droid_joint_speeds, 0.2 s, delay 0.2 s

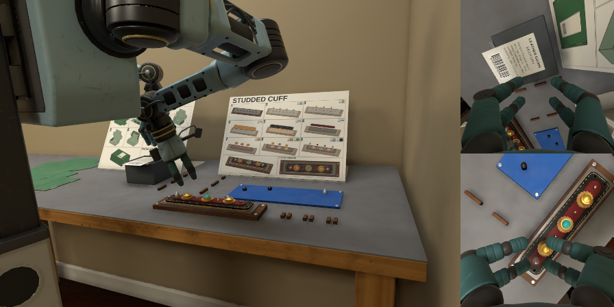R joints 83 0 -112 111 -117 89 58, 307 28 59, 30 -17 -94, -50 -87 0, 21, tips 19 -19 109, 19 18 109, -19 17 109, -19 -17 109. L joints 84 75 -93 121 -96 84 48, 396 295 141, 0 0 -100, 100 2 0, 40, tips 19 28 131, 19 -28 131, -19 -28 131, -19 28 131. Torso joints 722. Base. Camera -164 -610 293, 69 70 -20, 70 -71 -6

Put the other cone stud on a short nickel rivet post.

[0.11, 0.60, -0.02, -0.08, 0.06, -0.18, -0.22, 0.83, 0.000, 0.000, 0.000, 0.000, 0.000, 0.000, 0.000, 0.000, 0.000, 0.000, 0.000, 0.000, 0.00, 0.01, 0.00, 0.00, 0.00, 0.00, -0.01, 0.64, 0.000, 0.000, 0.000, 0.000, 0.000, 0.000, 0.000, 0.000, 0.000, 0.000, 0.000, 0.000, 0.000, 0.000, 0.000, 0.00]
